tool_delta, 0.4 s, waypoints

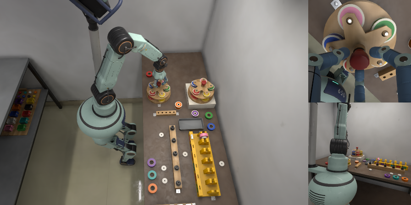R 35 1157 912, 0 100 0, 47 0 -88, 39, tips 0 -27 147, 24 13 147, -24 14 147. Base. Camera 1290, 0 84 54, 100 0 0

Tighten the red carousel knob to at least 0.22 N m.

R500500500499500400501t500500500i500500500m500500500 B500500500
